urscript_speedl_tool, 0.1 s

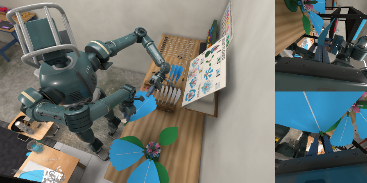R -93 832 417, -13 96 -24, 57 -13 -81, 20. L 40 783 541, -55 35 -76, -33 -93 -18, 2. Base. Camera 1877, -3 81 59, 100 3 0

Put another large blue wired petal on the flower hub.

speedl(in_tool([0.007, 0.012, 0.027, 0.00, 0.00, 0.00]), a=5) # right
rq_move(207) # right
speedl(in_tool([0.000, 0.000, 0.000, 0.00, 0.00, 0.00]), a=5) # left
rq_move(254) # left
set_base([0.000, 0.000, 0.00])
